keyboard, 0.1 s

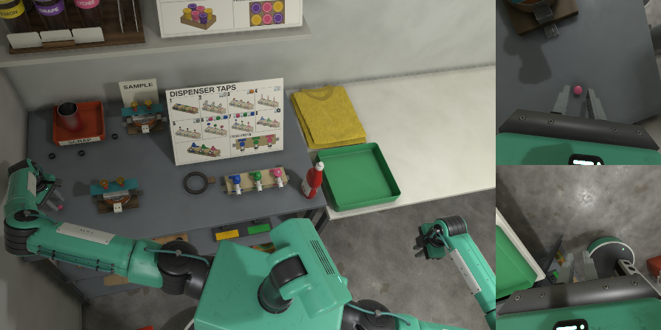R 724 1285 474, 0 100 0, 2 0 -100, 17. L -574 1413 659, 26 96 -8, -29 0 -96, 31. Base. Camera 1453, 8 85 52, 100 -10 0

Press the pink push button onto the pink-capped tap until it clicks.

L> f5
